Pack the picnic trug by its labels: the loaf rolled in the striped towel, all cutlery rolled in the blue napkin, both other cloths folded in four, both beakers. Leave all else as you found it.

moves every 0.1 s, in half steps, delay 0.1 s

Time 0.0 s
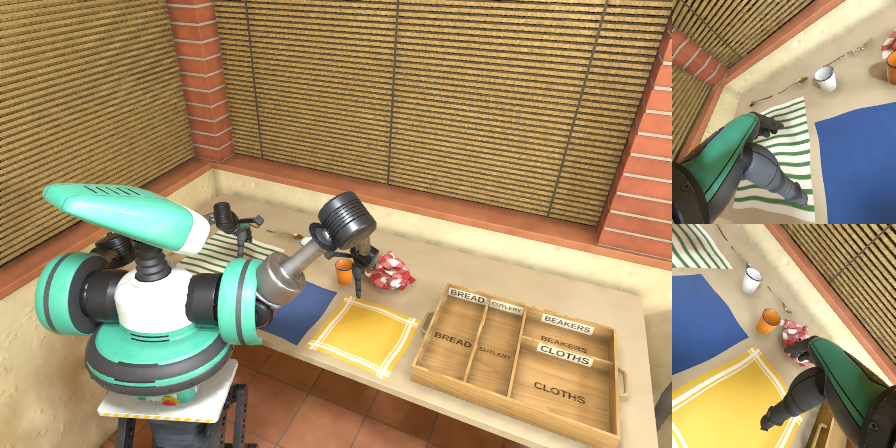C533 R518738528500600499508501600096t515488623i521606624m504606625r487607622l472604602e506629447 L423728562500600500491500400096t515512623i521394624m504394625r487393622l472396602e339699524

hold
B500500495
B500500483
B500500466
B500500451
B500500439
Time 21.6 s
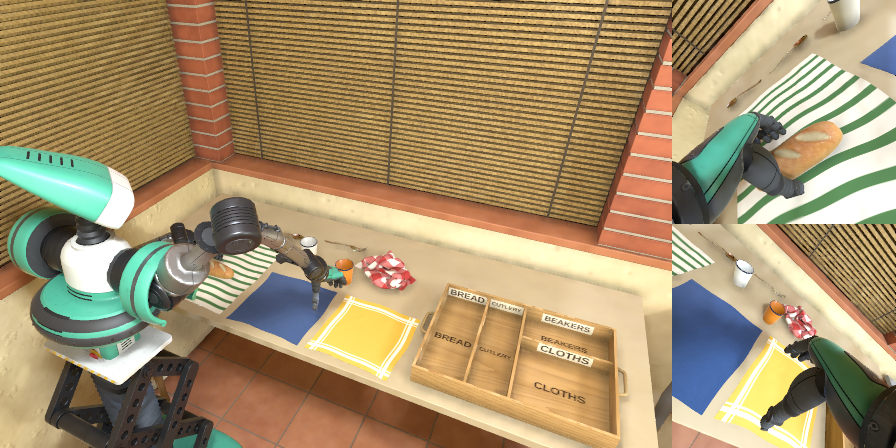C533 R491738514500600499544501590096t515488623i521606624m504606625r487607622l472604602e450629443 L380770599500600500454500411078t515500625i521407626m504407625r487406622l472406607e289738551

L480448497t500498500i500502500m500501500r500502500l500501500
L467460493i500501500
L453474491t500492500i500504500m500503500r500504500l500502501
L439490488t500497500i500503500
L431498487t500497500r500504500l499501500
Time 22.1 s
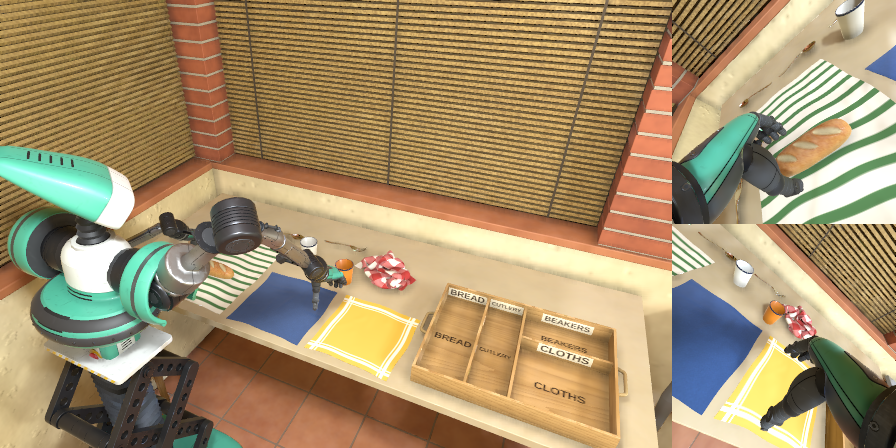C533 R491738514500600499544501590096t515488623i521606624m504606625r487607622l472604602e450629443 L371759597500600500454500411069t515494625i521411626m504410625r487410622l473409609e280736552

L427502486m500502500r500502500
L429504487t500498500i500501500m500501500r500504500l500503500
L430506485t500492500i500504500m500502500e423468478
L432510483t500497500i500504500m500505500r500504500l500504500e423462476
L437518478t500497500i500505500r500504500e429462473
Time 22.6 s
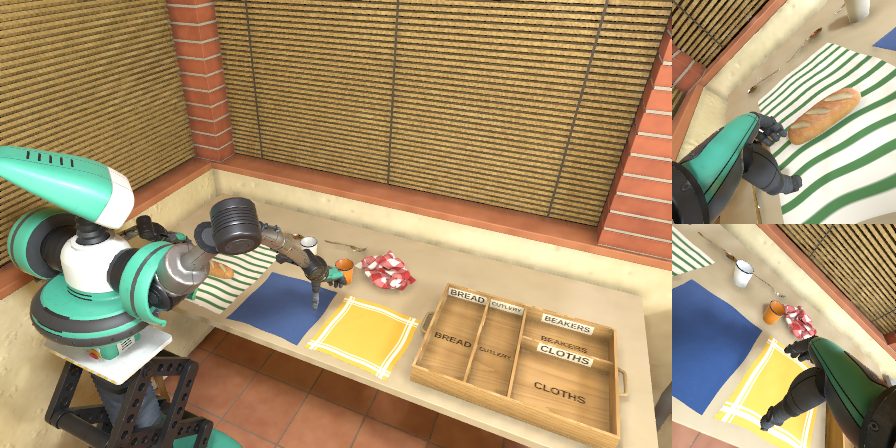C533 R491738514500600499544501590096t515488623i521606624m504606625r487607622l472604602e450629443 L354760594500600500453500412063t515490625i521413626m504412625r487414622l473413609e265731547

L446526473t500497500i500505500m500505500r500505500l500504500
L454532470i500505500m500505500
L460534469i500502500m500501500r500504500l500503500
L466534472t500491499i500504500m500503500
L473530476t500497500m500504500r500503500l500502500
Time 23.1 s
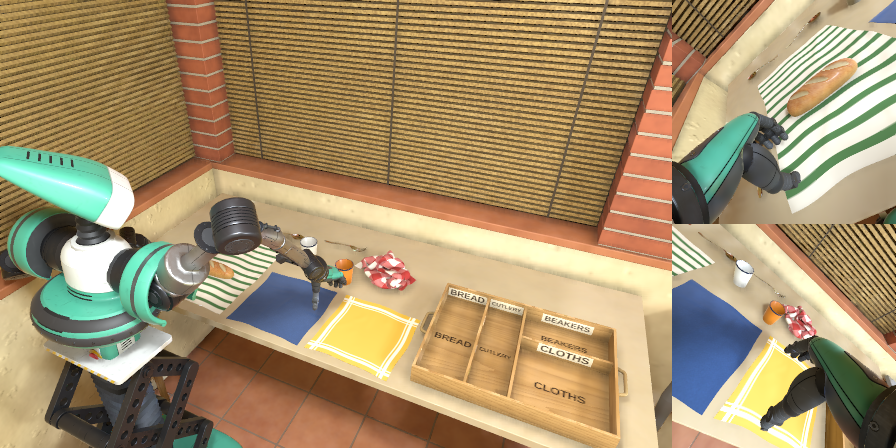C533 R491738514500600499544501590096t515488623i521606624m504606625r487607622l472604602e450629443 L340769586500600500453500412051t515485625i521420626m504418625r487421622l472419609e247720538

L481522481t500497500m500502500
L486516486t500493499i500506499m500504500l500501500
L491508493t500501500i500501500m500501500
Li500499500
hold
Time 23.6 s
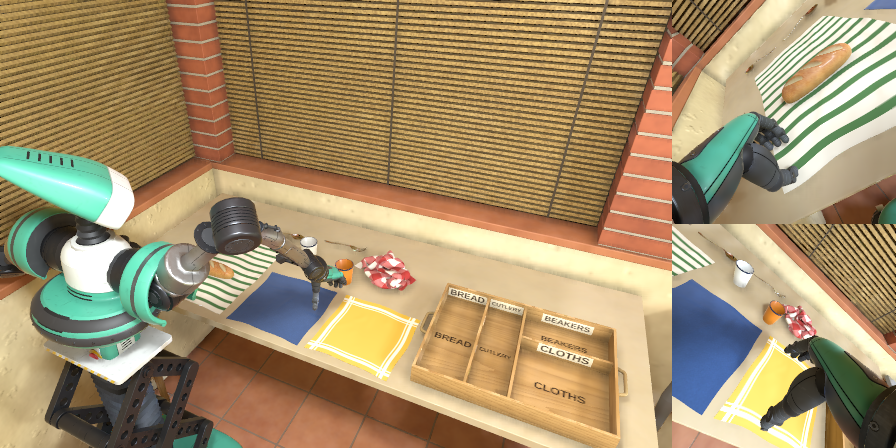C533 R491738514500600499544501590096t515488623i521606624m504606625r487607622l472604602e450629443 L337772582500600500453500412041t515480624i521425625m504423625r487422622l472420609e244718535

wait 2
R500500502
R499502504504500499500
R500504510508502499500
R502508514514502500500
R503512521518504499500
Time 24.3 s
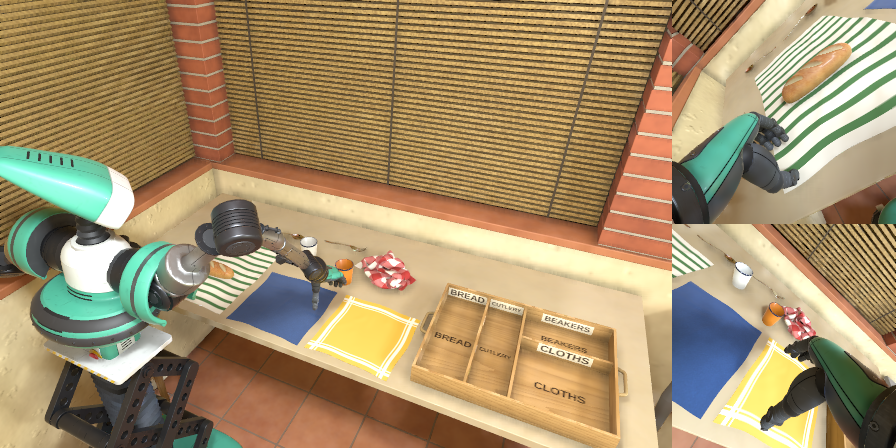C533 R490738515500600502545498589096t515488623i521606624m504606625r487607622l472604602e451630442 L337772582500600500453500412046t515483624i521423625m504422625r487422622l472420609e244718535

R500516524521506497500
R499518530523508496500
R497520534525508496500e531560469
R496522538525510496500e534574463
R494524540525514496500e534584467
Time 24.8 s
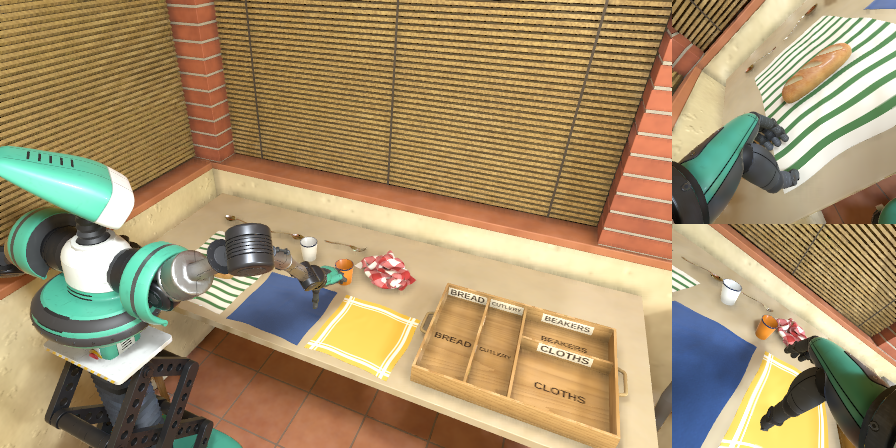C533 R491743523503598521549480585096t515488623i521606624m504606625r487607622l472604602e457641436 L337772582500600500453500412046t515483624i521423625m504422625r487422622l472420609e244718535

R487528543525518496500e532590475
R481532546523518498500e531600485
R472534548518520499500e528606492
R462536551514520500500e524612502
R451538551510520502500e520614511
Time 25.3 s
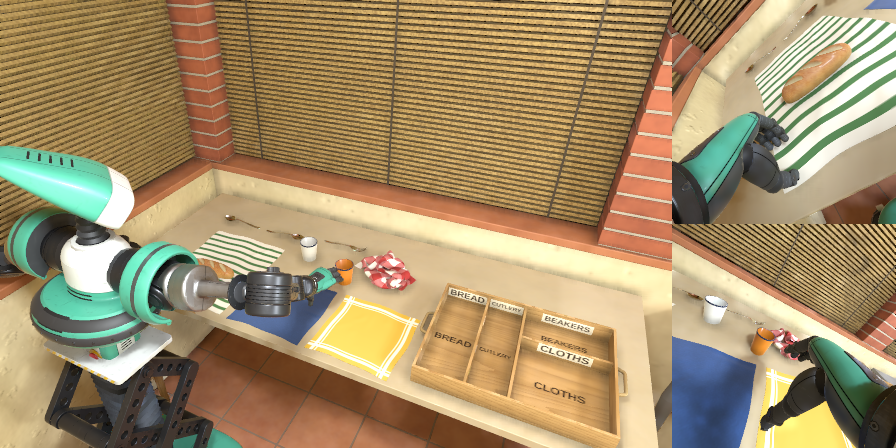C533 R487750535510591539560463571096t515488623i521606624m504606625r487607622l472604602e466665430 L337772582500600500453500412046t515483624i521423625m504422625r487422622l472420609e244718535

R439538553505518505500
R425538553499514506500
R412532555493510507500e501608547
R398530553489506508500 L500500500
R389520551486502510500
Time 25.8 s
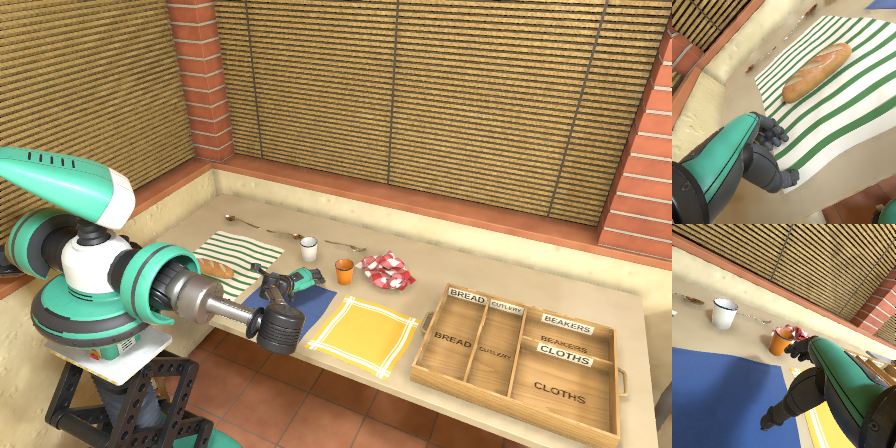C533 R467761550511592538572466561096t515488623i521606624m504606625r487607622l472604602e468701441 L337772582500600500453500412046t515483624i521423625m504422625r487422622l472420609e244717535

R380518544482498509500
R376504539480492509500
R373496533479486507500
R375490525479482505500e471554582
R379482519479480505500
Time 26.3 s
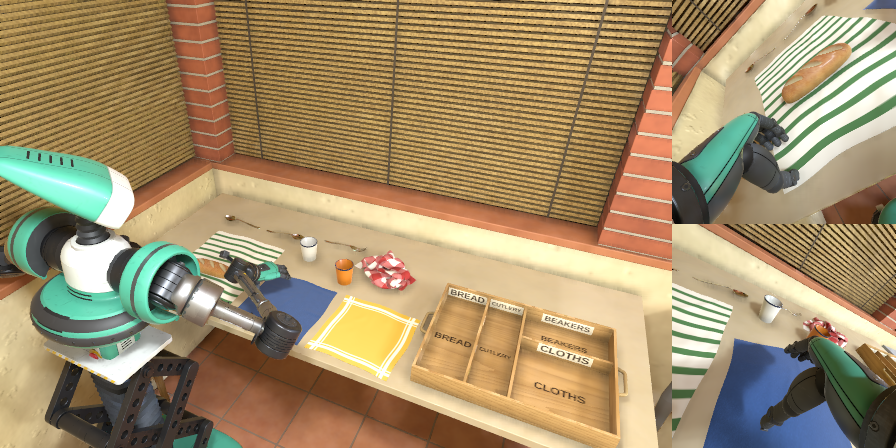C533 R434763560503597523570482569096t515488623i521606624m504606625r487607622l472604602e461721461 L337772582500600500453500412046t515483624i521423625m504422625r487422622l472420609e244718535

R389478513479480503500
R398476506482480501500
R411476500484478499500
R424474496486480500500
R436476494488482500500e471514542
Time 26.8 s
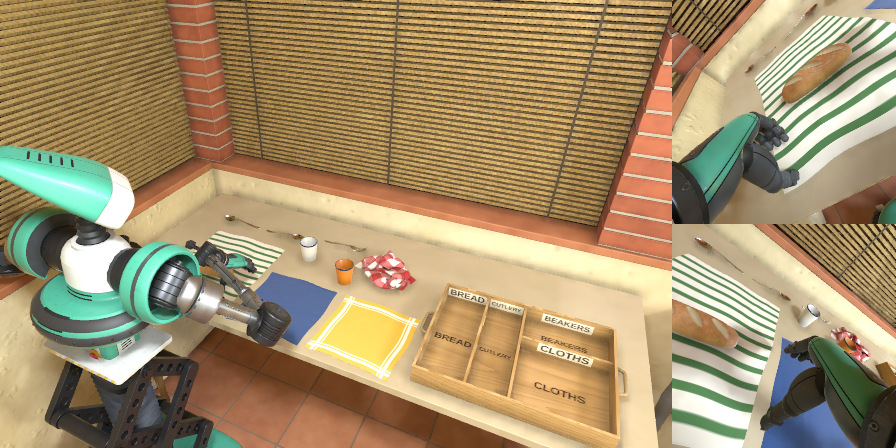C533 R409758561499600508557494582096t515488623i521606624m504606625r487607622l472604602e454728476 L337772582500600500453500412046t515483624i521423625m504422625r487422622l472420609e244718535

R448480494492486499500e475512532
R464486494494490499500e480508523
R478492497496492499500
R490496498498496500500
R498498500
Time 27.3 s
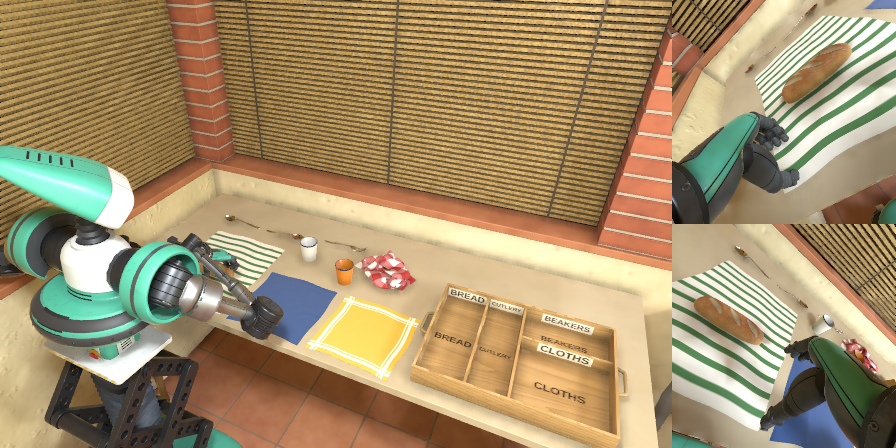C533 R397753559500600500546500589096t515488623i521606624m504606625r487607622l472604602e448730484 L337772582500600500453500412046t515483624i521423625m504422625r487422622l472420609e244718535

hold
hold
R500500500
R498504498t500503501i500498501m500499500r500498500l500499501 L500500500
R499508496t500509502i500495501m500497500r500496500l500497502 L500502500
R497514495t500504501i500496501m500496500r500496500
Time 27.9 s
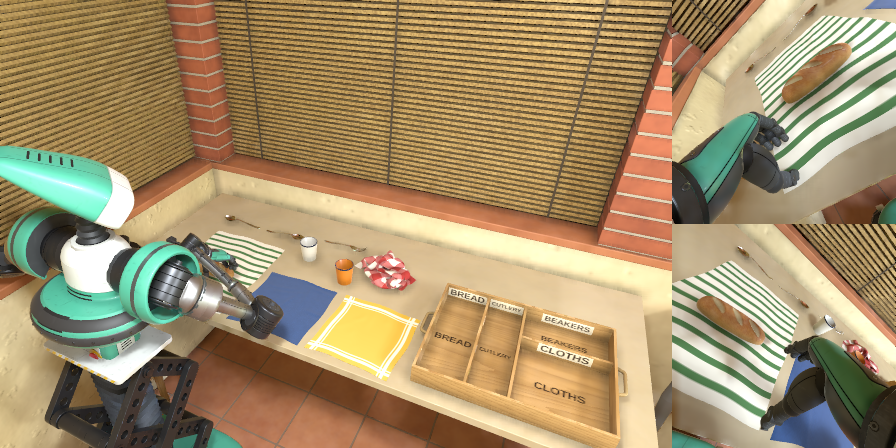C533 R397754559500600500546500589096t515491624i521603625m504605625r488605622l472603603e448730484 L337773582500600500453500412046t515483624i521423625m504422625r487422622l472420609e244718535

R497518495t500511503i500494502m500495501r500494500l500496502 L500502500
R495522493t500501500i500498500m500498500r500498500l500499500 L500504502
R495522491t500503500i500496500m500495500r500495500l500497501
R495522491i500498499r500495500l500499501 L502502500
R495524493t500501499i500496498m500494500l500495503 L502502500
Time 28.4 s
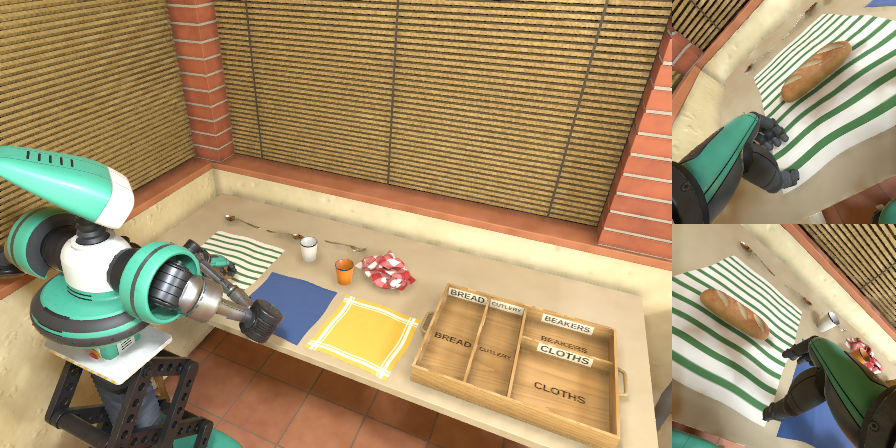C533 R395759557500600500546500589083t515498625i521594628m504598625r488597622l472599605e447732481 L337773583500600500453500412046t515483624i521423625m504422625r487422622l472420609e244718535

R495524493t500502499m500495500r500495500l501494503 L500504500
R495524493t500505500i500498498m500493500r500495500l501492503 L500504500
R495524493i500500499r500495500l500496502 L500504500
R495524493t500505500i500495500m500495500r500495500l500497501
R495522493m500495500r500495500l500495501 L500502500
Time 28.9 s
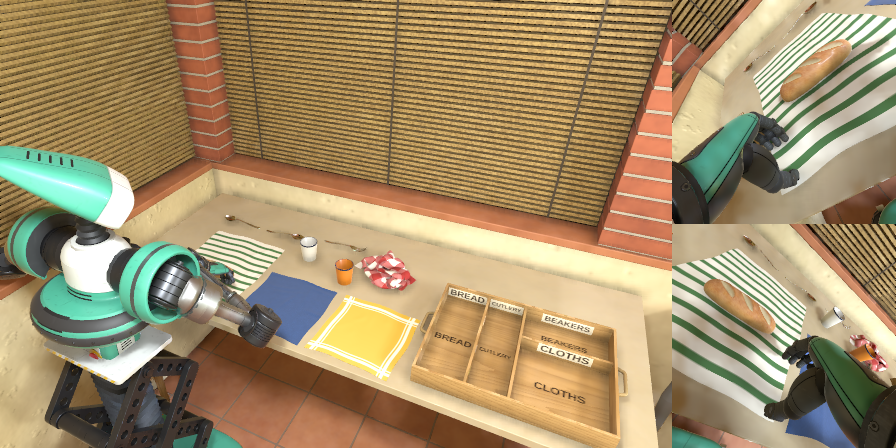C533 R394766555500600500546500589072t515503625i521590625m504590625r488590622l472591609e447734478 L337774583500600500453500412046t515483624i521423625m504422625r487422622l472420609e244719535

R497524493t500505500i500495500m500495500r500495500l500493501 L500504500
R499524496i500495500m500495500r500495500 L500504500
R499524496t500504500i500495500m500495500r500495500l500496500 L500504500
R498524498t500503500i500495500m500495500r500495500 L500504500
R500522498t500503500i500495500m500495500r500495500l500497500e503500496 L500504502
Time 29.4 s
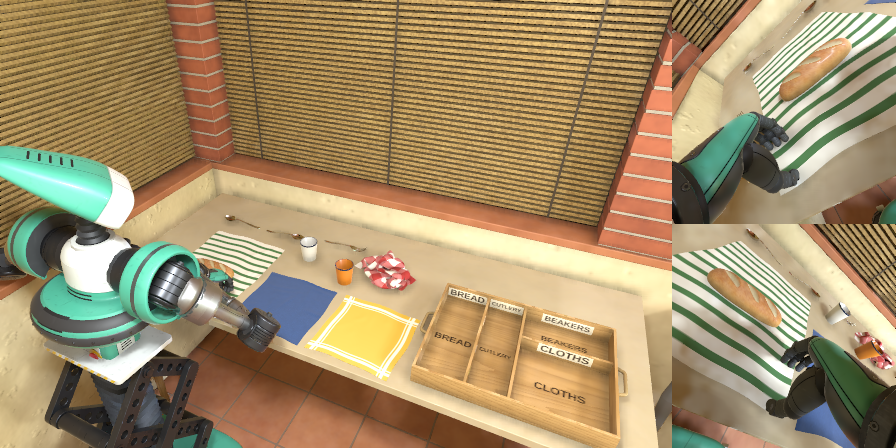C533 R393772554500600500546500589058t515509625i521582625m504582626r488582622l473582610e446735476 L337776583500600500453500412046t515483624i521423625m504422625r487422622l472420609e245719534

R500518500t500504500m500496500e502498498
R500514500t500504500i500497500m500497500l500498500 L502502500500498500500
R498512500t500504500r500499500
R498508498t500501500
R500504498t500507499i500496499m500497499
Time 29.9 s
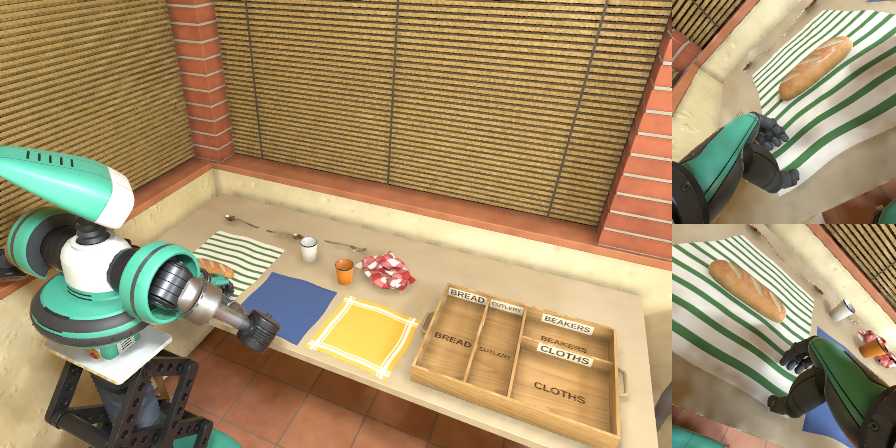C533 R393776554500600500546500589049t515514625i521578625m504578626r488578622l472580610e446735475 L338776583500600500454500411046t515483624i521423625m504422625r487422622l472420609e245720534

Rt500502500i500499500m500499500 L500500500
Rt500504500i500498500m500499500
Rt500499500i500502500m500501500
hold
R500502500 L500502500
R500504500 L500504500
R500506500 L500506500
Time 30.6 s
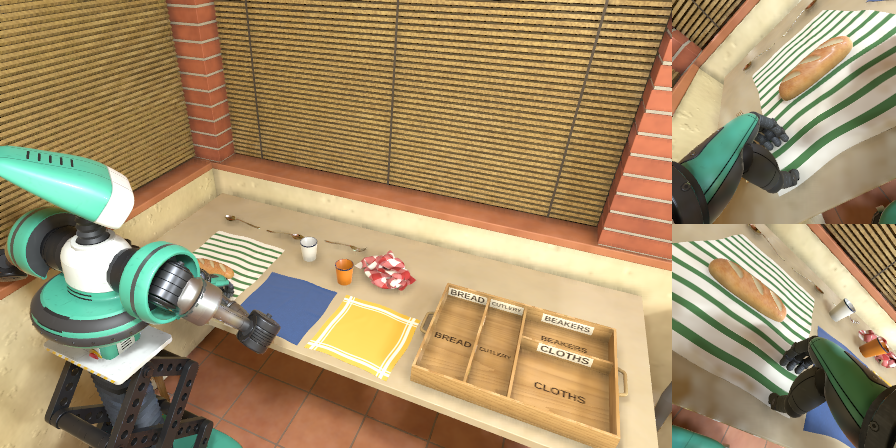C533 R393776554500600500546500589046t515516624i521577625m504577625r488578622l472580610e446735475 L338776583500600500454500411046t515483624i521423625m504422625r487422622l472420609e245720534

R500506500 L500506500
R500506500 L500508500
R500506500 L500508500
R500508500
R500508500
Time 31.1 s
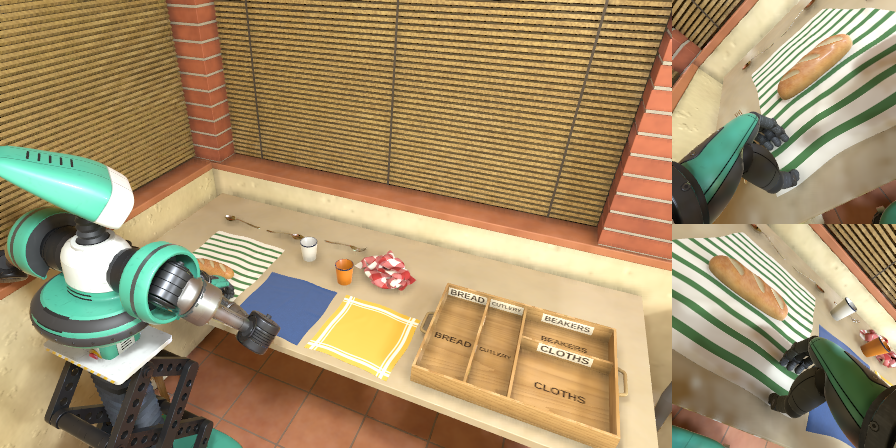C533 R393778554500600500546500589046t515516624i521577625m504577625r488578622l472580610e446735474 L338777583500600500454500411046t515484624i521423625m504422625r487422622l472420609e245721534

hold
L498506500
hold
R500506500t500500501
Lm501501501
Rm500501501
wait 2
R502506500500500500500t501499500
R502506500498500502500
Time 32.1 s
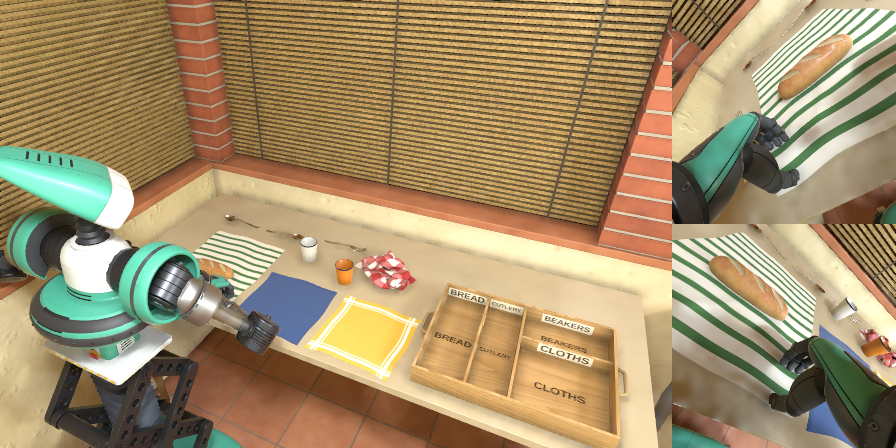C533 R393778554500600500546500589045t515517625i521577625m504577625r488578622l472580610e446735475 L338777583500600500454500411046t515484624i521423625m504423626r487422622l472420609e245721534

R502506502t500501500m500499500r500496500l500496500 L500506500t500497500i500501500m500501500r500504500l500505500
R502506502498500500500t501508499i500497500m500498500r500494500l500494500 L502506502t501490499i500505500m500503500r500506500l500507500
R503506505t501520496i500491499m500495499 L501506504t501479496i500510498m500506498
R503506505t503532491i500485497m500492498r500497500 L501506504t503468491i499517497m500510498r500504500l500504500
R503506505t503534488i500481496m500489498r500497500l500497500 L501504504t503470489i499518495m500511497r500504500l500504500
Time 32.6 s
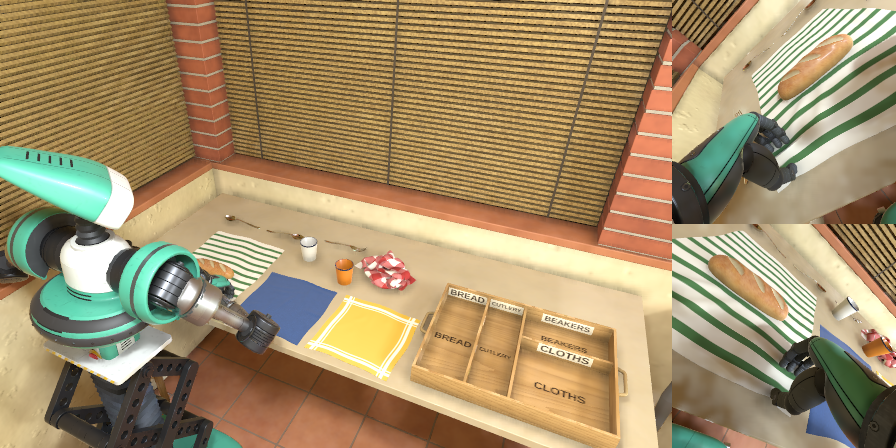C533 R394778555499600499546501589021t516535621i521569624m504572624r488573622l472574610e446735475 L338778584500600500454500411019t516464621i521432624m504429624r487428622l472427609e246721534

R502504502t502520492m500491499r500495500l500495500 L501504504t501484494i500512497m500508499r500506500l500505500
R502502502t500507498i500492499m500493500r500493500l500493500 L501504504t500497500i500506499m500506500r500507500l500507500
R500500500t497474509i500508503m500504503r500498500l500499500 L500500500t499506504i500501501m500502501r500506500l500506500
Ri500509503 Lt499504504i500502501m500503501r500506500l500506500
Ri500511503m499507503 Lt500501502i500503500m500503500r500505500l500504500
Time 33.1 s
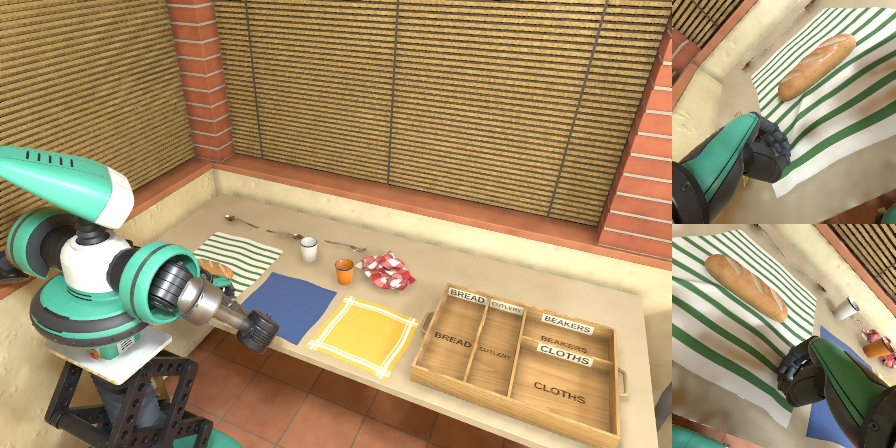C533 R394778555499600499546501589008t516540621i521562624m504564624r488567622l472569610e446735475 L338778584500600500454500411000t517453618i521441623m505438623r487436622l472435609e246722534

Rt500492502i500509502m499506503r500501500 Lt500497500i500504500m500504500r500504500l500504500
Rt500497501 Lt500496499i500504499m500504500r500503500l500503500
Ri501506501m500505502 Li500504499r500503500l500503500
Ri501505501 Lt500501501i500502500r500503500l500503500
Lt499504502i500500501m500500501
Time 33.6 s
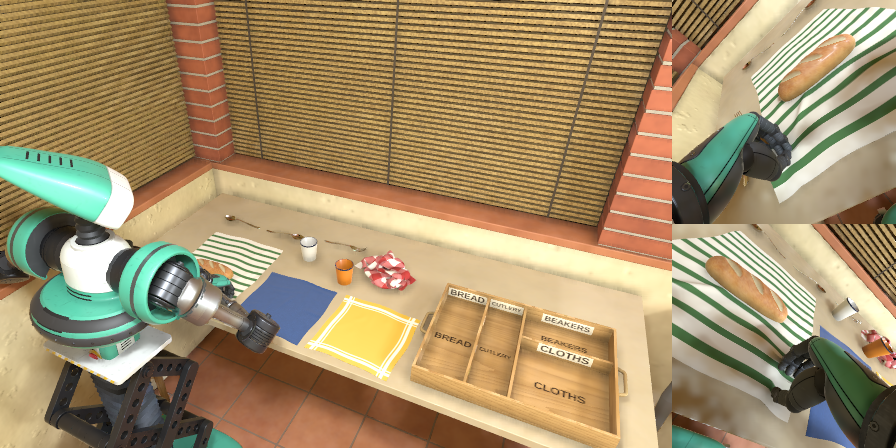C533 R394778555499600499546501589027t515526624i521569625m504568625r488568622l472571610e446735475 L338778584500600500454500411000t516454620i521443623m505442624r487442622l472440609e246722534

Lt499506503i500499501r500502500
L500502500t499506502r500502500l500502500
Rt501500500i501503501m500502501r500499500l500499500 Lt500505502
Rt501504499i500498500m500499500r500495500l500495500
R502504500t501512497i500493498m500497499l500494500 Lt500503501i500498501r500501500
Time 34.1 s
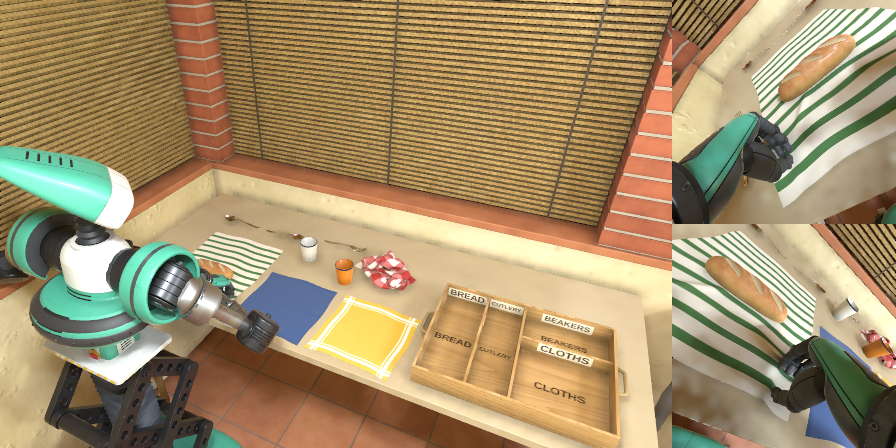C533 R394778555499600499546501589028t515526624i521569626m504569626r488568622l472570610e446735475 L338778584500600500454500411003t515461623i521443624m505443624r487445622l472444609e246722534

Rt501519495i500490497m500494498r500496500
R500504498t501517495i500491497 Lt500503501
Rt502517493i499490497m500494498r500498500l500499500 Lt500503501
R500500500t499487504i500504502m500501501r500501500l500501500 L500500500l501501500
Rt499491504i500505502r500498500l500498500
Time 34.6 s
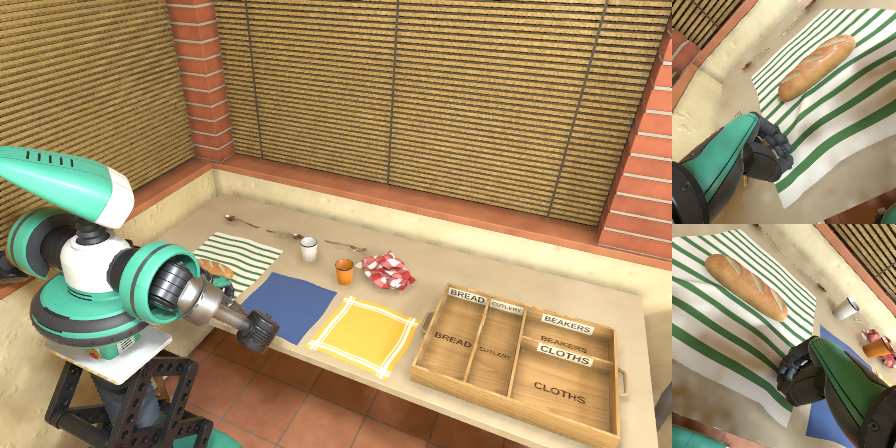C533 R394778555499600499546502589000t516546619i520558623m504562623r488563622l472565610e446735475 L338778584500600500454500411004t515462623i521443624m505443624r487446622l472444609e246722534

Rt500501501i500499500m500499501r500498500
Rt502519493i500492498m500495499r500497500l500497500
Ri500491498r500498500
Rm500496499r500497500l500497500
Rt499482505i500505502m500504502r500502500l500502500
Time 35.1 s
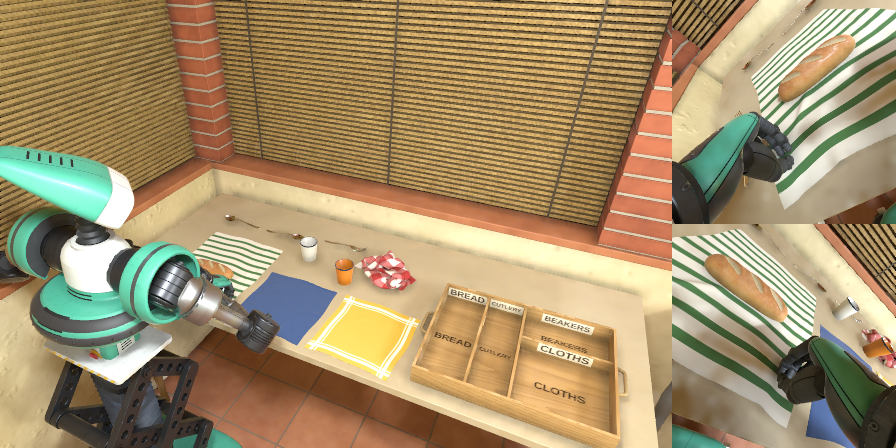C533 R394778555499600499546502589000t516549619i521557624m504559623r488560622l472562610e446735475 L338778584500600500454500411004t515462624i521443625m505442624r487446622l473445609e246722534

Ri500508502m500506502r500505500l501505500
Ri500509502
Ri500508502
Rt500497501i500507502
Rm500501501
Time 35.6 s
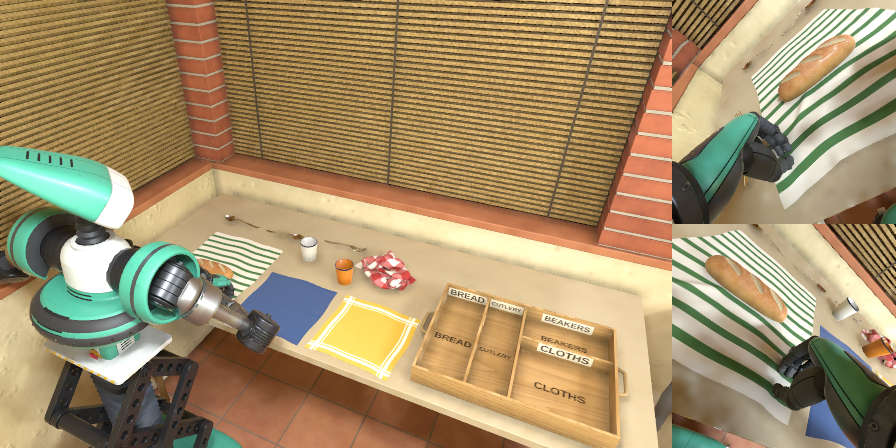C533 R394778555499600499546501589018t515531624i521563625m504564625r488564622l473566610e446735475 L338778584500600500454500411004t515462624i521443625m505442624r487446622l473445609e246722534

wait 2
Rm500499500
Ri501504500 L500500500t500503501m499499501l500499500
L500498500t500504501i500497501m499498501r500496500l499496500
Ri501503500 L500496500t500504501m500497501r500493500l499493500
Rm499500500 L500494500t500504500i500497500m500497500r500492500l500493500
L500492500t500504500i500497500m500497500l500494500
Ri500501501 L500492500t500502500i500498500l500497500
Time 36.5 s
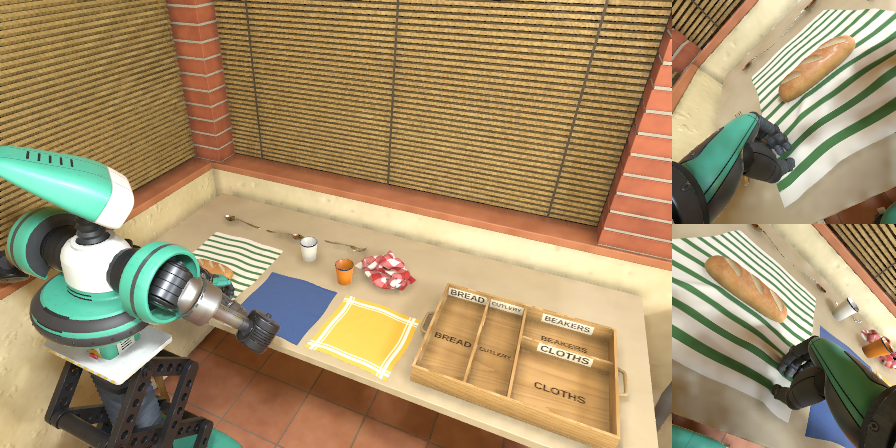C533 R394778556499600499546501589019t515530625i521566625m504563625r488564622l473566610e446735475 L338777584500600500454500411011t515466624i521440625m504440625r487440622l472438609e246721534

L502492500t500503500i500497500m500497500r500497500l500497500
Ri500500501m500501500 L502494500
L500494498t500507500i500493500m500493500r500493500l500493500
L498496498502502500500t500503500i500498500m500498500r500498500l500498500
Ri500501500 L499498496t500507500i500493500m500494500r500494500l500493500
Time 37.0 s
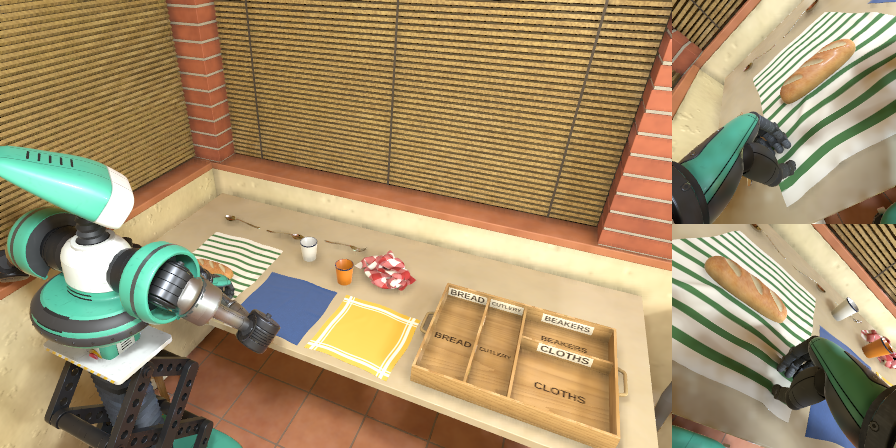C533 R394777556499600499546501589019t515530625i521565626m503564625r488564622l473566610e446735475 L338775584500600500454500411021t515471624i521435625m504435625r487435622l472433609e246721535

L499500494500500500500t500502500i500498500m500498500r500498500l500498500
Ri500500499 L499502494t500507500i500493500m500493500r500493500l500493500
Lt500511500i500490500m500489500r500489500l501491500
L500504498t500512500i500488500m500488500r500488500l500488500
Rm501500500 L500506500t500509500
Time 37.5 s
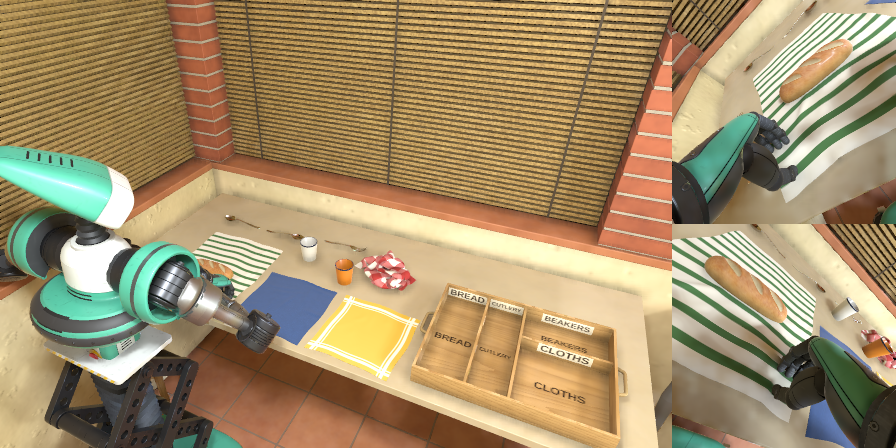C533 R394778556499600499546501589019t515530625i521564625m503564625r488564622l473566610e446735475 L338775583500600501454500411039t515480624i521426625m504426625r487425622l472424609e245720534

Ri500499500 L500506500
L500504500
Rm500499500
L500502500
Rt499499500
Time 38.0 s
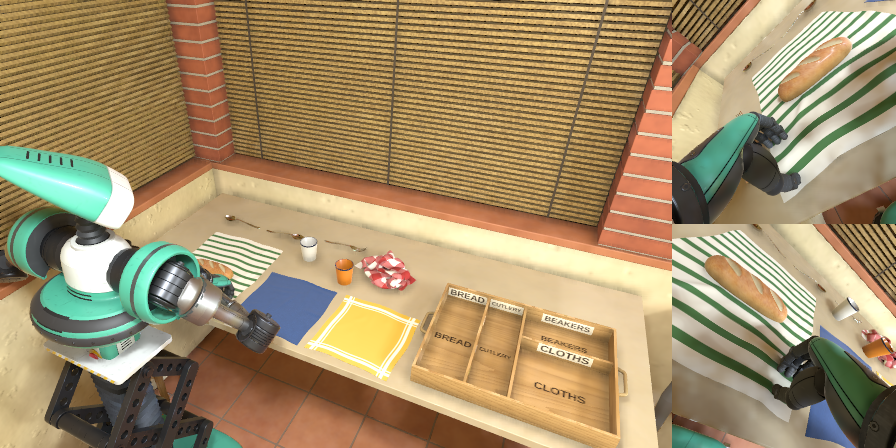C533 R394778556499600499546502589018t515530625i521564625m504564625r488564622l473566610e446735475 L338776583500600501454500411056t515489624i521418625m504418625r487418622l472415609e245721534

hold
hold
Ri499500501m500501501
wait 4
Ri501500500 L500504500
Ri501501500 L500506500
Rm499501500 L500508500
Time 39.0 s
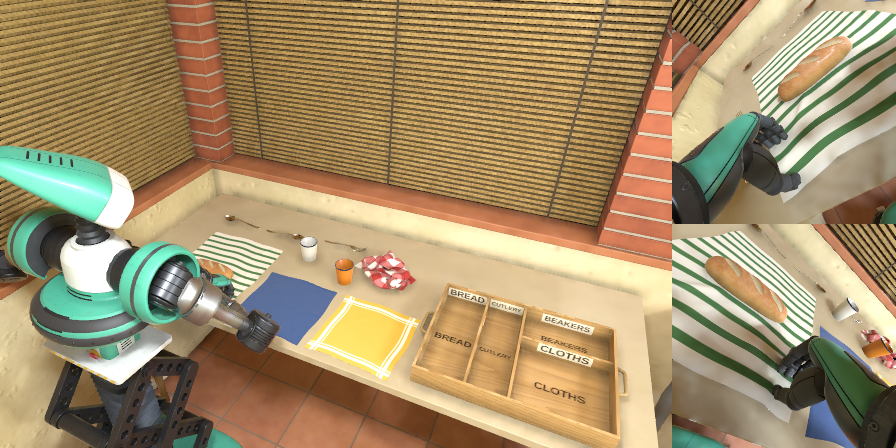C533 R394778556499600499546501589018t515530624i521563626m504563626r488564622l473566610e446735475 L338777583500600501454500411056t515489624i521418625m504418625r487418622l472415609e245721534

L500508500
Ri500501500 L500510500
Rt501500500m500501500
hold
Lt501499500
hold
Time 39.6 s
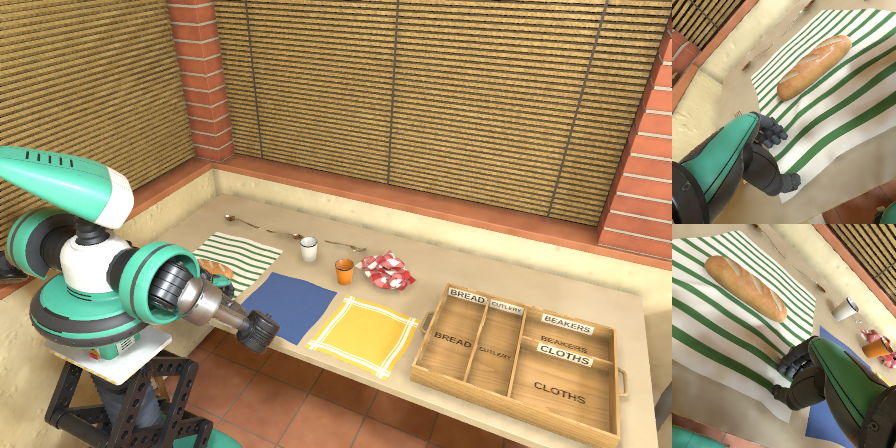C533 R394778555499600499546501589019t515530624i521564625m504564625r488564622l473566610e446735475 L338778583500600500454500411056t515489624i521418625m504418625r487418622l472415609e246721534

L498508500m501499500
Rm501500500
hold
Lt501498501m500499501
hold
Lt501496500i500503500m500502500r500503500l500503500
Rt500501500 Lt501495500i500505500m500505500r500505500l500505500
L500508500i500505500r500505500l500505500
Li500505500m500505500r500505500l500505500
Rm499500500 Lt500495500i500505500m500505500r500505500l500505500
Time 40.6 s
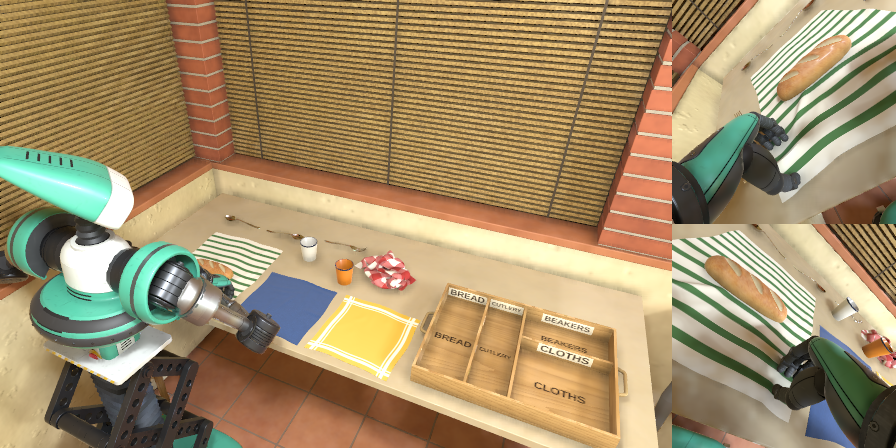C533 R394778555499600499546501589018t515530624i521564625m504564625r488564622l473566610e446735475 L338777583500600500454500411051t514488624i521422625m504422625r487422622l472420609e246721534

Li500505500m500505500r500506500l500505500
Lt501495500i500505500m500505500r500506500l500505500
Lt501494500i500505500m500505500r500506500l500505500
Rt500499500 Li500505500m500505500r500506500l500505500
Ri500500499 Lt501494500i500505500m500505500r500506500l500505500
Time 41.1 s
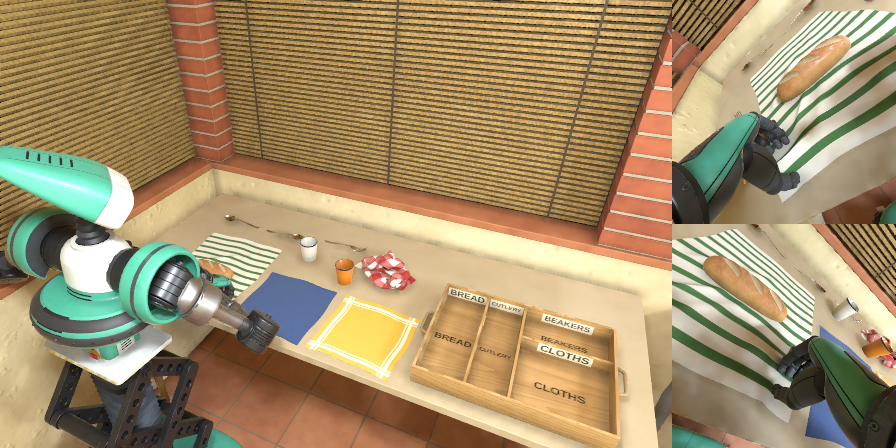C533 R394778555499600499546501589018t515530624i521564625m504564625r488564622l473566610e446735475 L338777583500600500454500411043t514486624i521429625m504429625r487431622l472429609e246721534

Lt501493500i500505500m500505500r500506500l500505500
Li500505500m500505500r500506500l500505500
Ri500500501m501500500 Lt501493500i500506500m500505500r500506500l500505500
Ri500500501 Lt501493500i500506500m499505500r500506500l501505500
Lt501493500i500506500m499505500r500506500l501505500
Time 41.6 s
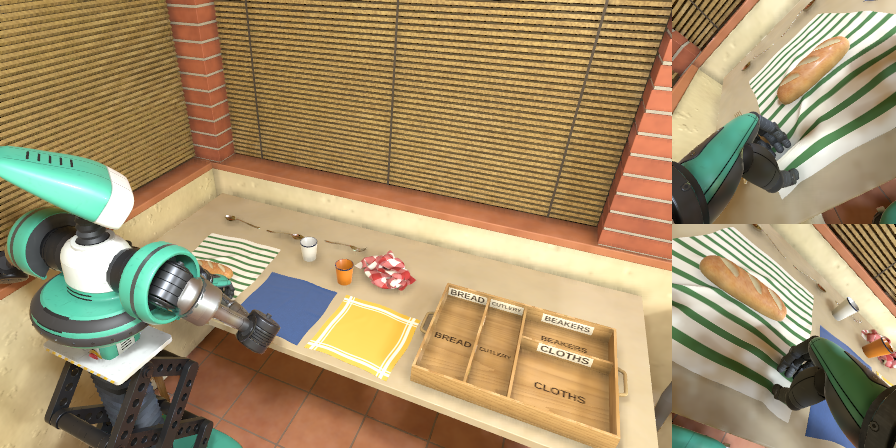C533 R394778555499600499546501589018t515530624i521563625m504564625r488564622l473566610e446735475 L338777583500600500454500411029t515481625i521436626m504437625r487442622l472437609e246721534

Lt500492500i500507500m500505500r500506499l500505500
Lt500492500i500507500m500505500r500506499l500505500
Lt500492499i500508499m500505500r500506500l500505500
Lt500491500i500508499m500505500r500505500l500505500
Ri500501500 Lt501492500i500508499m500505500r500504500l500505500
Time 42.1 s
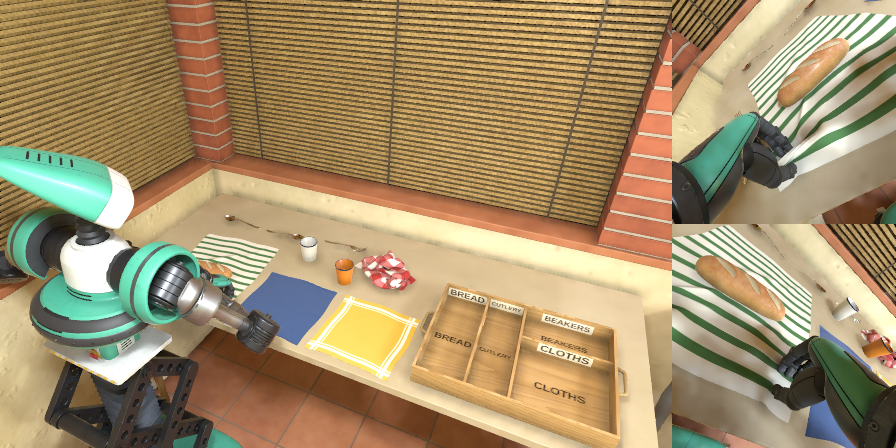C533 R394778555499600499546501589018t515530624i521563625m504564625r488564622l473566610e446735475 L338777583500600501454501411012t514472625i521446626m504445625r487451622l472445609e246721534

Lt501493500i500506499m500505500l500505500
Rt499499500 Lt501498500i500506499m500505500l500505500
L498508502t501500499m500506500
Rm499500500 Lt501492498m500501499
Lt501487498i499503499m500501499
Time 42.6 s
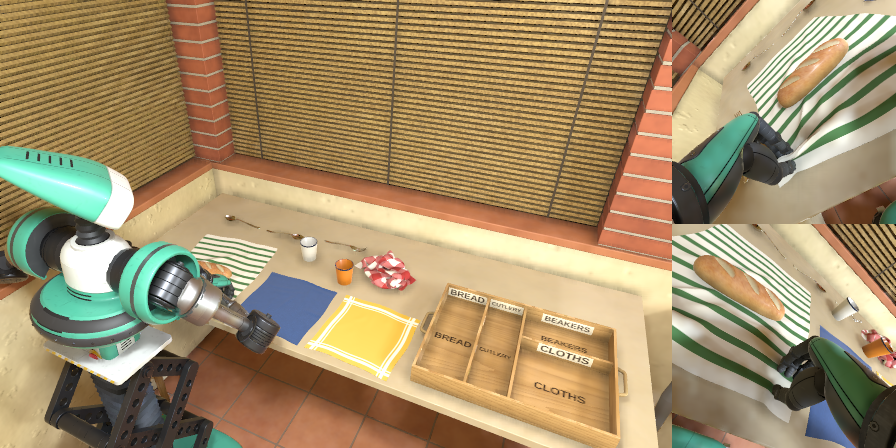C533 R394778555499600499546501589019t515530624i521563625m504564625r488564622l473566610e446735475 L338777583500600500454500411002t515470625i521453624m504452626r487453622l472451609e246721534

Lt501487498
Ri500501501
Rm500500501 L500508502i500505498
Rt500500501 Lt501490497
Rt501500500
hold
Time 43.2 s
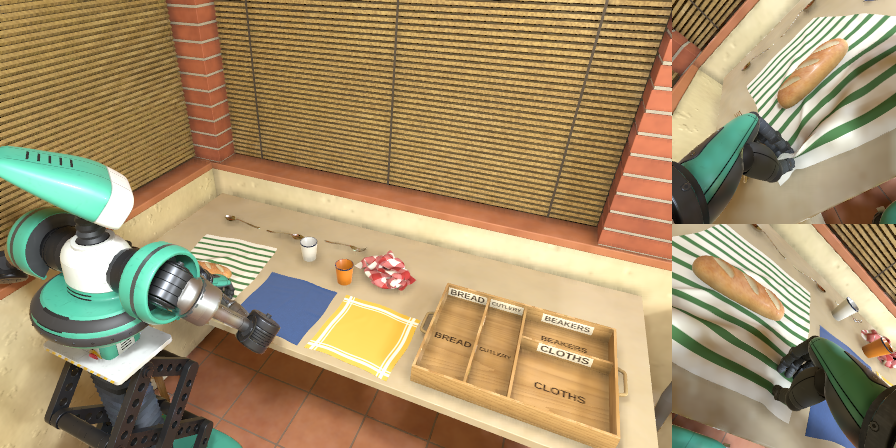C533 R394778555499600499546501589019t514529625i521563626m504563626r488564622l473566610e446735475 L338777583500600500454500411000t515465625i522451625m504451625r487453622l472451609e246721534

Ri500501500m501500500
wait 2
R500502500m500501500
R500500500t500499500i500502500m500502500r500501500l500501500
Ri500502500
R500496502t500498500i500503500m500502500r500502500l500502500
R500494502t500499500i500503500
R500494502t500498500m500502500r500502500l500502500
